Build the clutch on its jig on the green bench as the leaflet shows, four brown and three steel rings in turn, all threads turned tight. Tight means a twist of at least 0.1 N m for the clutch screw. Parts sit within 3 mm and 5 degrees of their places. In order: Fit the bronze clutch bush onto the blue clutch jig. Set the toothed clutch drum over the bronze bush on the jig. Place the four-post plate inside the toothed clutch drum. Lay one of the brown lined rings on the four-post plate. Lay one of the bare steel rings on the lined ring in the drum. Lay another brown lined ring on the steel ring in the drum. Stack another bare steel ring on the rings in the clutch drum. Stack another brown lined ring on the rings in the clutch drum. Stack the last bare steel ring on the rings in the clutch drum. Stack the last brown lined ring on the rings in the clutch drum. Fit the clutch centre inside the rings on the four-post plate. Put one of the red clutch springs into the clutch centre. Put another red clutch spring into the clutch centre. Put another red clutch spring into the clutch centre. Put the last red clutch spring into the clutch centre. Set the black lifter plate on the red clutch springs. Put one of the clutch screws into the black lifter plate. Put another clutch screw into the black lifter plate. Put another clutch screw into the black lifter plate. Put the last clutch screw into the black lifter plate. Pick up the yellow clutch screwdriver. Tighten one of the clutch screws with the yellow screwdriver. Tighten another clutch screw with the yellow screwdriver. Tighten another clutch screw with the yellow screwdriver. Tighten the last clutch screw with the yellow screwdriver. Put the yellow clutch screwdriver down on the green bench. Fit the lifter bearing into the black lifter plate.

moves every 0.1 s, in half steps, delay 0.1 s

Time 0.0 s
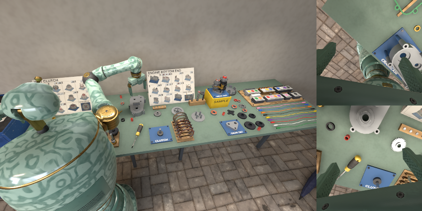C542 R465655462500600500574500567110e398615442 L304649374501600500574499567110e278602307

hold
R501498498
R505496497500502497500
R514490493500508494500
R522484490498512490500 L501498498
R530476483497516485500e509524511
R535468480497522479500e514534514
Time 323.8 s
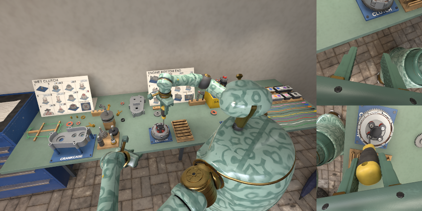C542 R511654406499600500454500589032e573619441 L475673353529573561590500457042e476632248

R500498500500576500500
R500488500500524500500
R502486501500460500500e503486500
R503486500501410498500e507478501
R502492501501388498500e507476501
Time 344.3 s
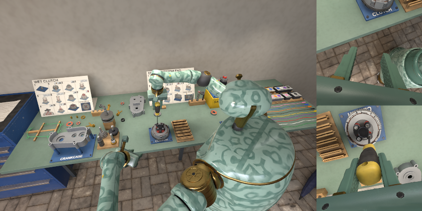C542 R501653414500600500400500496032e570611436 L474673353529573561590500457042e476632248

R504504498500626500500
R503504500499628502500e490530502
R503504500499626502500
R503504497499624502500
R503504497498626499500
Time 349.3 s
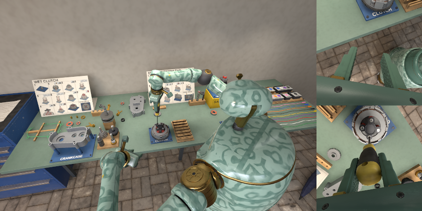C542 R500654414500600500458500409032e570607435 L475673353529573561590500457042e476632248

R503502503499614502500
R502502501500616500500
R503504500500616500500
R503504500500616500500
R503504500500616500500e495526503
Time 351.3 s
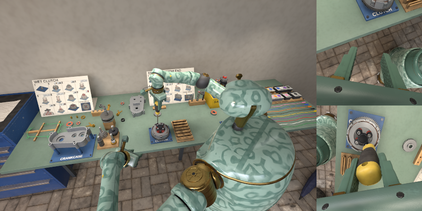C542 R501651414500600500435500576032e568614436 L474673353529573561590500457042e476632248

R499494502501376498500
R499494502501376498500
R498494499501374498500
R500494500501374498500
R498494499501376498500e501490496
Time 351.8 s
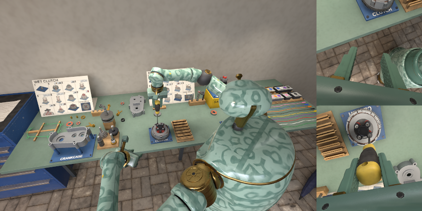C542 R501650414500600500403500474032e570608435 L474673353529573561590500457042e476632248

R498494499500374500500
R498494499500374500500
R500494500501376498500
R500494497501376498500
R501494496501376498500
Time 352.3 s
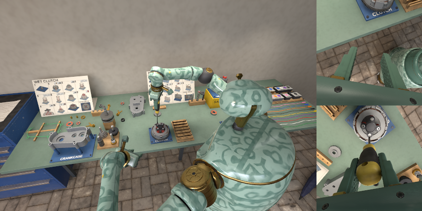C542 R500649414500600500481500402032e570604433 L474673353529573561590500457042e476632248

R501494496501374498500
R501494498501374498500
R501494498501374498500
R503494497501376498500
R503494497501376498500
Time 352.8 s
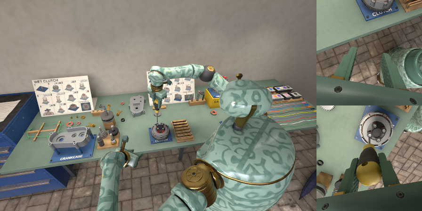C542 R500648414500600501581501441032e571600432 L474673353529573561590500457042e476632248

R503496497500384497500e501498498
R503496500498424499500
R500498500500470500500
hold
hold
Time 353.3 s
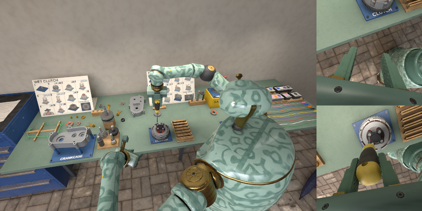C542 R500647413500600500600500504032e571599432 L474673353529573561590500457042e476632248

R503514500500500500500
R503530500
R502536501
R502526501500508500500
R500514500500550500500
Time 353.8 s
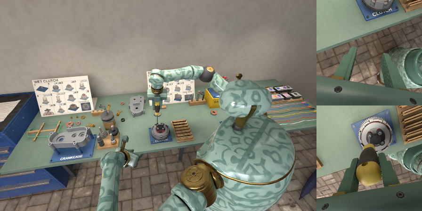C542 R501653413500600500600500504032e571602433 L474673353529573561590500457042e476632248

R500504500499596502500
R499502502499620502500
R499502502499626502500
R499502502500626503500
R502502501500624503500
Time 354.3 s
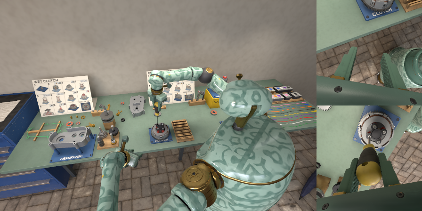C542 R500654414500600500566500425032e571604434 L475673353529573561590500457042e476632248

R500502503500626503500e496520507
R500502503499626502500
R500502503499628502500
R503502503499628502500
R503502503500626503500
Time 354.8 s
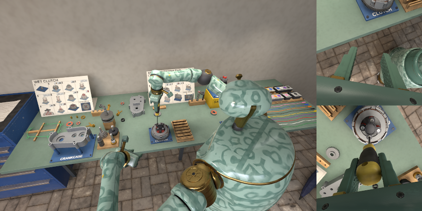C542 R500654414500600500461500408032e570607435 L474673353529573561590500457042e476632248

R503502503500626500500
R503502500500626500500
R503504500500626500500
R504504498502626501500e496526505
R503504500500626500500
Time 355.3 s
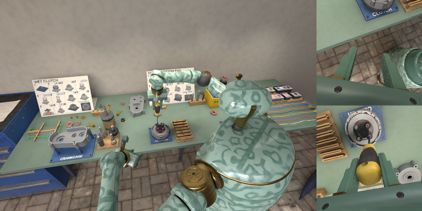C542 R501654414500600500400500495032e570611436 L474673353529573561590500457042e476632248

R503504500500628500500
R503504500499628502500
R504504498499626502500
R503504497500626500500
R503504497500626500500
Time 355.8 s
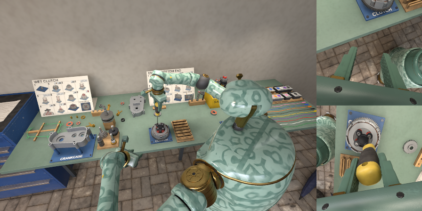C542 R501654414499600500453499588032e569616437 L475673353529573561590500457042e476632248

R501504498500618500500
R501494498497578500500
R503486500498524499500
R503484500501456498500
R502488501501404498500e506482500
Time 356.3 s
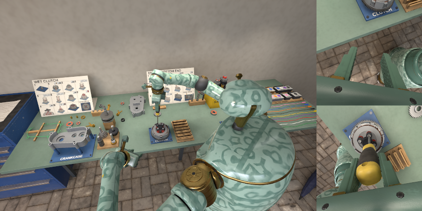C542 R501652414500600500513500599032e567619436 L474673353529573561590500457042e476632248

R500492503500380500500
R500494503500376500500
R500494503501376498500
R500494500501376498500
R500494500501376498500
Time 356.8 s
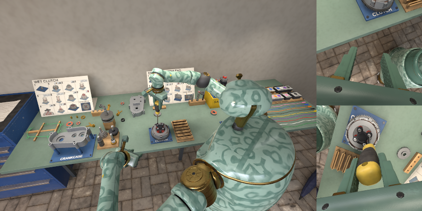C542 R501651414500600500419500559032e569613436 L474673353529573561590500457042e476632248

R500494500501376498500
R499494502501374498500
R498494499501376498500e501486496
R498494499500376500500
R498494499500376500500
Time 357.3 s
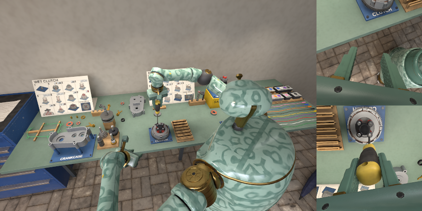C542 R501650414500600501411500454032e570607435 L474673353529573561590500457042e476632248

R500494500501374498500
R500494497501374498500
R500494497501374498500
R498494499501374498500
R501494498501374498500
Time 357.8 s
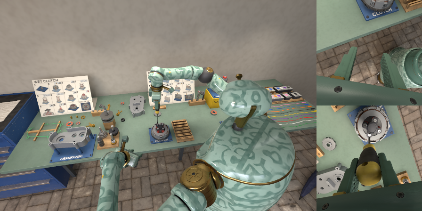C542 R500649414500600500503500400032e570603433 L474673353529573561590500457042e476632248

R503494497501374498500
R503494497501374498500e501494498
R501494498501374498500
R501496498500374497500
R503496497500382497500
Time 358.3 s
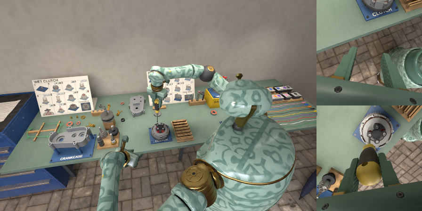C542 R500648414500600501592500460032e571600432 L474673353529573561590500457042e476632248

R503496497500426500500
R503496500500470500500
hold
hold
R501516498500498500500
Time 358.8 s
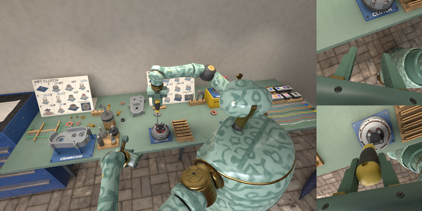C542 R501648413500600500600500504032e571599431 L474673353529573561590500457042e476632248

R501530498500494500500
R500534500
R502526501500506500500
R500514500499546502500
R500504500500590503500
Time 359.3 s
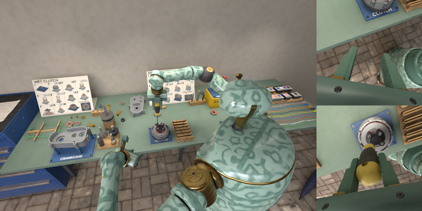C542 R501654413500600500600500502032e571602433 L474673353529573561590500457042e476632248

R499500502499614502500
R499500502499618502500
R499502502499618502500e496516505
R500502503500618503500
R500502503500620503500
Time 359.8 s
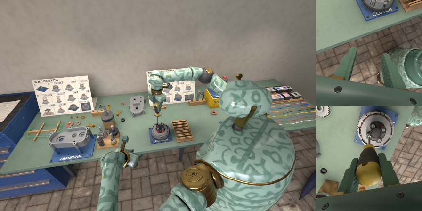C542 R500654414500600500555500416032e571604434 L475673353529573561590500457042e476632248

R500502503500620503500
R502502501500618503500
R503502503499618502500e498518506 Le500498500
R503502503499618502500
R503502503500618500500
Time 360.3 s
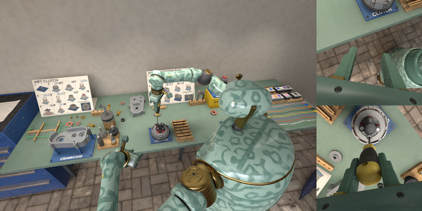C542 R501654414500600500453500412032e570608435 L474673353529573561590500457042e476632248

R502502501500618500500
R502502501500612500500
R503502500500572500500
R503502500500530500500
hold
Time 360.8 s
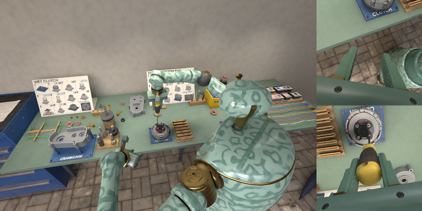C542 R501654414500600500403500475032e570610436 L474673353529573561590500457042e476632248

hold
R502502501501492498500
R502502501501486498500
R502494501501488498500
R503486500501492498500
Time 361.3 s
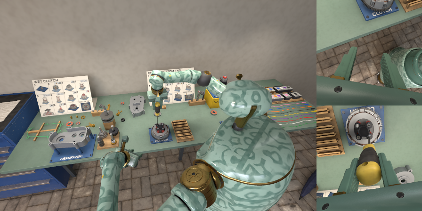C542 R501654414500600500404500471032e570610436 L474673353529573561590500457042e476632248

R501476498503486500500
R501472496502474501500
R501480493500444500500
R501490490500416500500e498492496
R502494488501400498500
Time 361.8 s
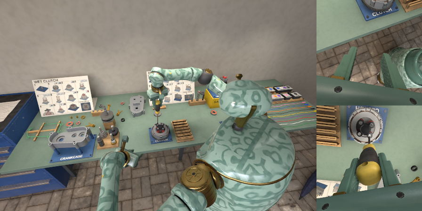C542 R501649414500600501417500444032e570606434 L474673353529573561590500457042e476632248

R503494487501396498500
R503494487501394498500
R502494486500392500500
R500496487498392499500
R500494487501392498500
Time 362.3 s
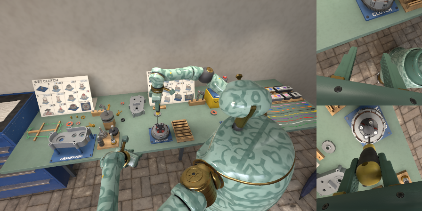C542 R501648410499600500497500400032e570603433 L474673353529573561590500457042e476632248

R502494488501392498500
R503494487501392498500
R503494487500392500500
R500494487500392500500e500496497
R502494488501394498500
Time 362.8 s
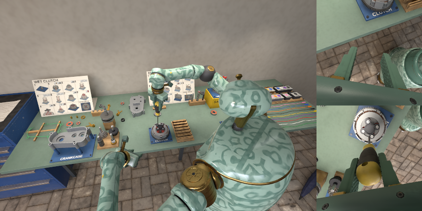C542 R501647407499600500581501441032e571600431 L474673353529573561590500457042e476632248

R502496488501398498500
R501496490501418498500
R501496493500444500500
R503496497500470500500
hold
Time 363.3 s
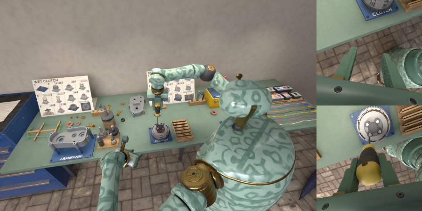C542 R501647405499600500600501508032e570598430 L474673353529573561590500457042e476632248

hold
R500500500
R500502500500504500500
R501508498500526500500
R503514500500550500500
R502518501500564500500
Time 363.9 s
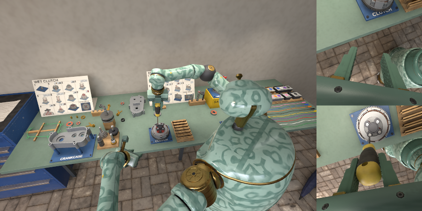C542 R502647405500600500600500503032e570598430 L474673353529573561590500457042e476632248

R500520500500562500500
R500522500500540500500
R501522498500524500500
R502514501499552502500
R500504503499592502500
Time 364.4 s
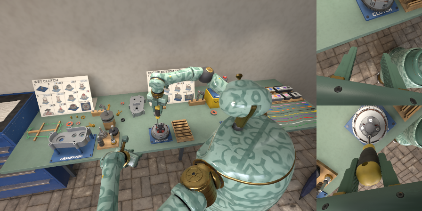C542 R502653405500600500592500461032e570602431 L474673353529573561590500457042e476632248

R500502503499616502500e495518506
R499504502502622501500
R499504502502622501500
R500504503500622503500
R502504504500624503500
